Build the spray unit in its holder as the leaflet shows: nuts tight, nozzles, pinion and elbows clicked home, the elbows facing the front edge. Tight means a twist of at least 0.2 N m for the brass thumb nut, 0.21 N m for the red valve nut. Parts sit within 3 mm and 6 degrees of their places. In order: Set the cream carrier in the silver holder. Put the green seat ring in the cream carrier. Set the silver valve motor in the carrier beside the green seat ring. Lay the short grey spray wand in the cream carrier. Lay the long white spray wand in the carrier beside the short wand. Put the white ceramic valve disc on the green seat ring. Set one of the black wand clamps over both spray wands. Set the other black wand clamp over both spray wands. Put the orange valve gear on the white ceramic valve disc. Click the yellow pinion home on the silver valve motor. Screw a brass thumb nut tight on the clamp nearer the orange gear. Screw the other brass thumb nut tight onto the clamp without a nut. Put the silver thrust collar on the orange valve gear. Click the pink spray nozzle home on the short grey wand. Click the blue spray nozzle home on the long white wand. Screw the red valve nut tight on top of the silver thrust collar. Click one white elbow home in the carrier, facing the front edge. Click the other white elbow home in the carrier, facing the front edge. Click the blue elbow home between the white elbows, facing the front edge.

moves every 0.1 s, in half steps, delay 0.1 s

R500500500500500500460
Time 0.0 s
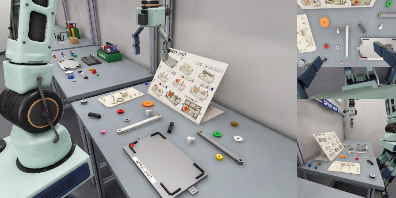C529 R498555440500600501574501433138e440474373

R494508510500500500460
R483522525500502500460
R471540546500504500460
R462552562500504500460
R456560570500504500460
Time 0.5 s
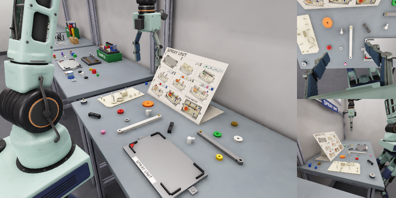C529 R493561447500600501573501432095e440475376

R455562574500506500460
R455562574500506500460
R453562576501506498467
R453560573501504498500
R454560572500504500500
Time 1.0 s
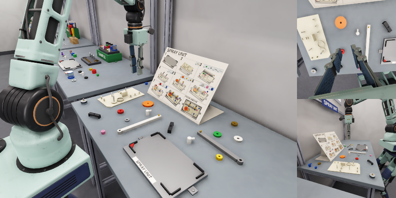C529 R481578467500600500569500428026e442481391

R455562574500506500500
R455562574501506498500
R455562574503504500500
R455562574503504500500
R454562572500506500500
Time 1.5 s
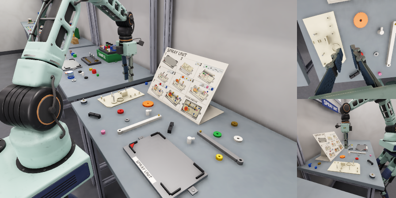C529 R468595487500600500566500425026e441492408

R457560569
R467552554503504500500
R477542536503502500500
R490524518
hold
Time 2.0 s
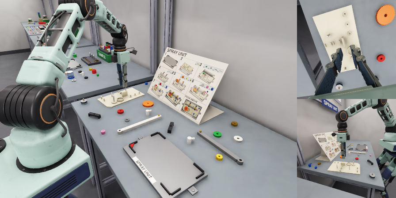C529 R459609501500600499563499423026e438507422

hold
hold
R500500500
R499506502
R499522504
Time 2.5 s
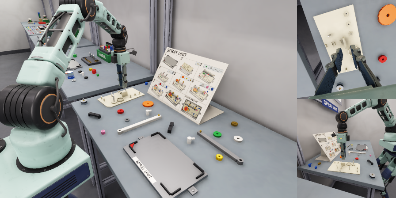C529 R459609501500600500563500423026e438507422

R499542504
R499550504
R499546504
R500540503
R500530500
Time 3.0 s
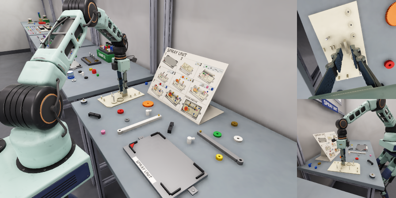C529 R458620503500600500563500423026e438512425

R500516500
R500504500
hold
R500500500500500500474
hold
hold
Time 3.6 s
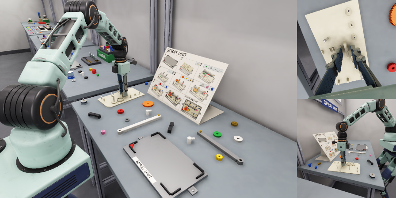C529 R458623503500600500563500423024e439514426

hold
hold
hold
R500496500
R500480500
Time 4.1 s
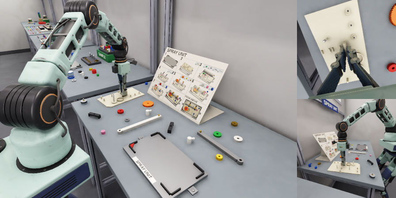C529 R458623503500600500563500423006e439514426

R500464500
R500458500
R500464500
R500478500
hold
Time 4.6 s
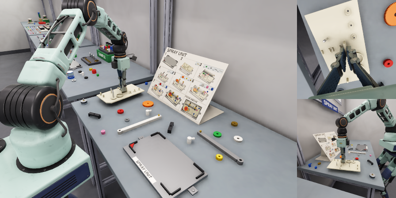C529 R458616503500600500563500423005e438511425

hold
R501496498
R501476496500502500500
R503454490500506500500
R515452461500516500500
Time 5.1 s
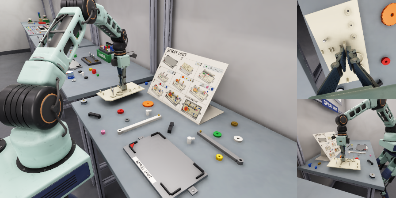C529 R459612502500600500562500422005e438510424

R530464431500528500500
R538480409502536501500
R541494403499538502500
R543502400497540500500
R542502402499540502500
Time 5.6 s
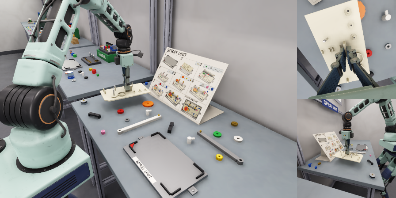C529 R466606484500600501541501409005e439495411

R541500400500540500500
R542498402498540499500
R542500402497540500500
R542502402499540502500
R542500402499540502500
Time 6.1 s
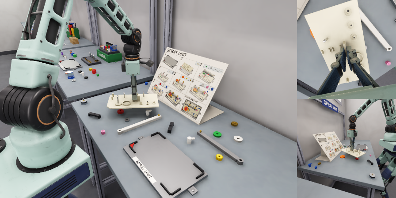C529 R479607454500600500499500400005e440484397

R542500402498540499500
R541500403498540499500
R539500402499540502500
R542500402499540502500
R542502402500540500500
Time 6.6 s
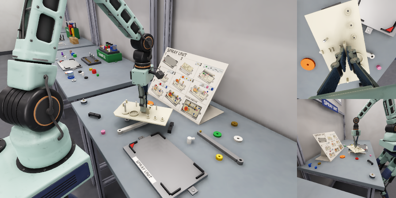C529 R491608428500600500462500408005e441479386

R541502403498540499500
R541500400498540499500
R541500403500540500500
R542500402500540500500
R541502406499538502500
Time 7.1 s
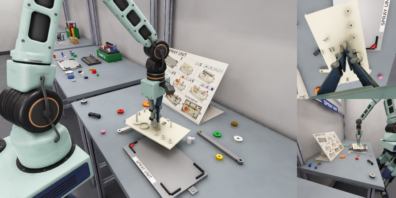C529 R503608401500600501430501429005e445476378

R537506413497534500500
R526516438498522499500
R514522462498510499500
R506516484
hold
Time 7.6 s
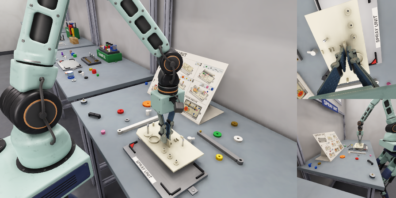C529 R510612383500600500416500446005e451477375

hold
hold
R495502485
R489506467
R485508453503500500500
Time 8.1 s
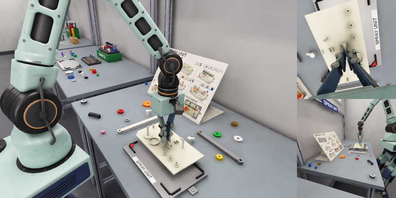C529 R509613381500600499416500445005e451478376

R485510453
R489516464
R494518479
R497518492
R500514497
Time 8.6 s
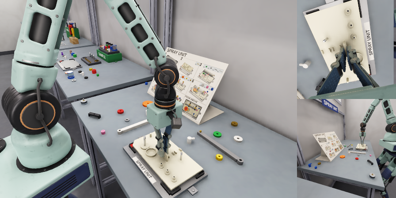C529 R507618372500600500416500445005e453477372

R500514500
R500512500
R500508500
hold
hold
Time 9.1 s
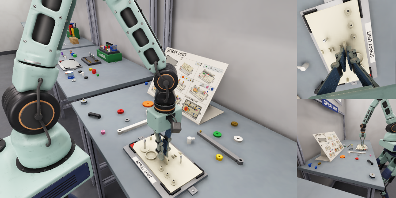C529 R507620372500600500416500445005e456479373

R500504500499500502511
hold
R500504500500500500500
hold
R502486501
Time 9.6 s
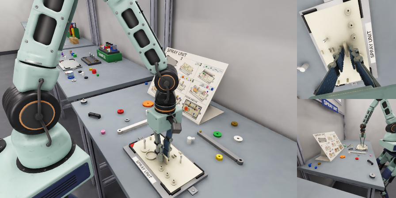C529 R507621372500600500416500445017e457479374

R505462504
R524454512502498501533
R556462530503494503500
R584478546503490503500
R595492552503488503500
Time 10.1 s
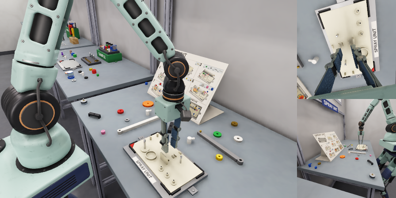C529 R515612376499600502418500443035e454478373

R596500554503488503500
R599502553506488502500
R599502553506488502500
R598502552504488501500
R596502554504490501500
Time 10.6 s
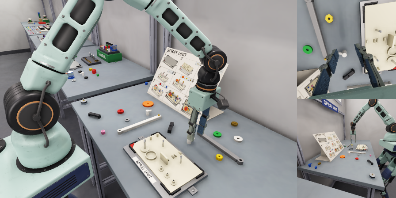C529 R539612390495600504424499435050e471490382

R596502554506490502500
R599504553506488502500
R596506551504488501500
R580510545503492500500
R552520529504496498500
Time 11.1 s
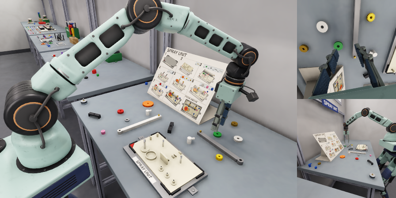C529 R567613405490599507432499426050e490511386

R528520516503498497500
R512510505
hold
hold
hold
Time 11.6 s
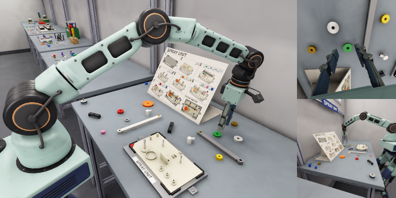C529 R572616408491599508433500426050e496521386

R495514503
R488528508
R487536510
R489536507
R493532505
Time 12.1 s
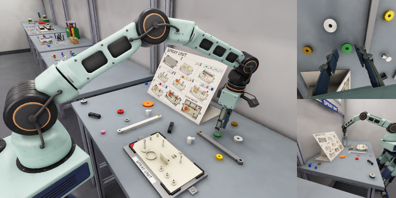C529 R570621409491599508433500426050e496521388

R495526503
R499514502
hold
R500500500
R500500500500500500460
R500500500500500500460
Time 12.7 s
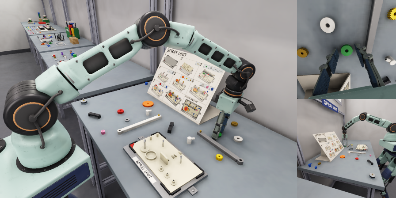C529 R569627410491599508433500426050e496523389

R500500500500500500460
R500500500500500500460
R500500500500500500467
hold
R500496500
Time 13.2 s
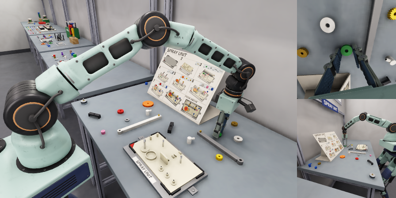C529 R569627410491599508433500426033e496523389

R500482500
R500466500
R500462500
R500468500
R500482500
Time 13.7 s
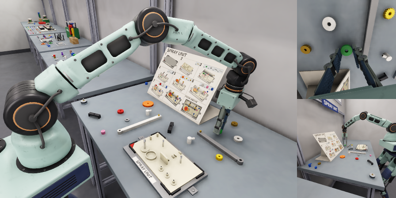C529 R569621410491599508433500426032e495520388

hold
hold
hold
R497478500
R490456497
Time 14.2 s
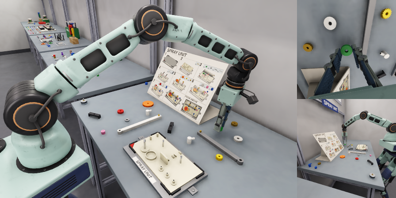C529 R569618410491599508433500426032e494519388

R461450487
R430460477e445422500
R411474471
R403488469
R398494468500500503500
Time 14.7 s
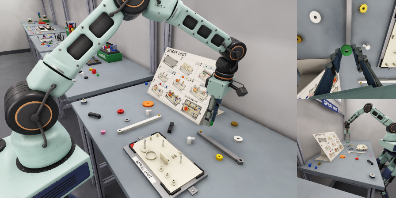C529 R554608405492599508433501426032e483502387

R398494468
R398494468
R398496468
R398494468
R400494467
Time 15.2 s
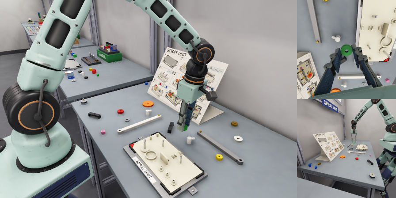C529 R526607396492599509433501426032e465485380

R398496468
R401496468
R403496469
R411500471
R433512480
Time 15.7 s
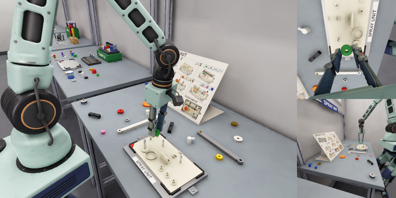C529 R499606387492599509433501426032e447474368

R462522489
R485518495
R496506499
hold
hold
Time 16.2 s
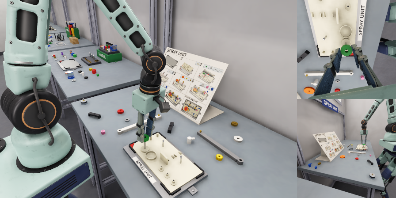C529 R492609385491599508433500426032e443472365

hold
R502502501
R500510500
R500518500
R500526500
R502532501
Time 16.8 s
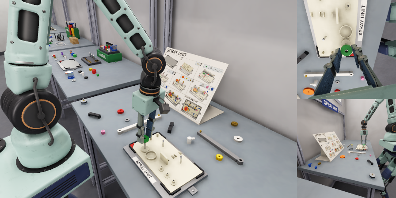C529 R492611385491599508433500425032e444473366

R500536500501500498500
R500536500
R500528500
R500520500
R500510500
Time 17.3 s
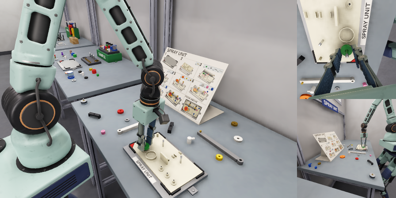C529 R492620385492599508433501425032e451476371

hold
hold
R500504500500500500513
hold
hold
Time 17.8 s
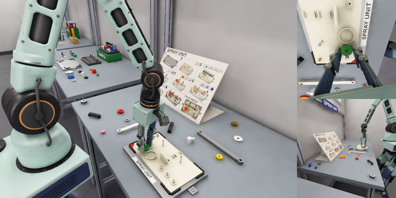C529 R492621385491599508433500426034e452477372

hold
R500486500
R497464503
R483452520500496500506
R460458547498492499500
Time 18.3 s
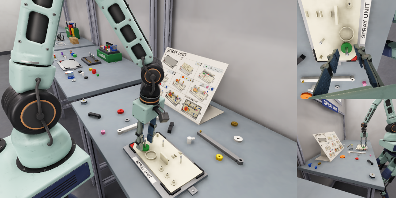C529 R491616386492599509433501425045e449475370

R443474570498490499500
R435488579498488499500
R432498582498488499500
R430500582498488499500
R430500582498488499500
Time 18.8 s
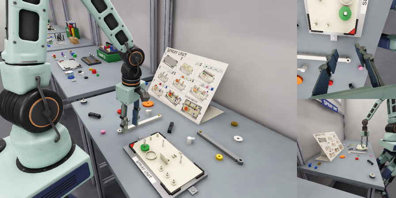C529 R475612406493600506442501419052e438472369

R430498585498488499500
R431498583500488497500
R432498582500488497500
R431498583500486500500
R430500585500486500500
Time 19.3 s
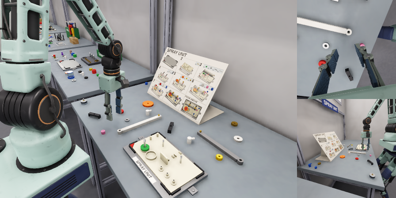C529 R455611428495600503452500413052e432473376

R431500583500488497500
R431498583500488497500
R431498586501488498500
R434500583501488498500
R432500582500488497500
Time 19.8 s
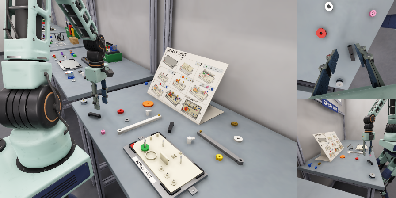C529 R436611451497600501462500407052e426478388

R431500583500488497500
R430498585501486498500
R431498583501486498500
R432500582500488497500
R434504580500490497500
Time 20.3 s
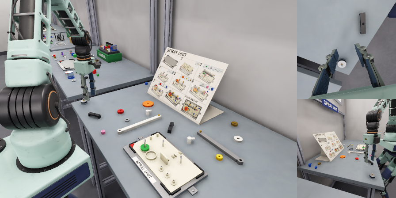C529 R417610474499600500474500403051e418486402

R444510565501492498500
R464520542503494500500
R482520521
R496512507
hold
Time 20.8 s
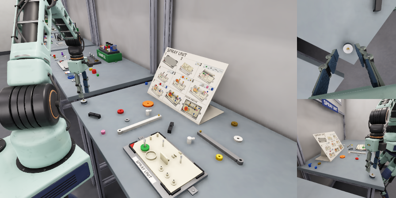C529 R406614486500600500479500402052e412496413

hold
hold
R490514499
R483528498
R486536498
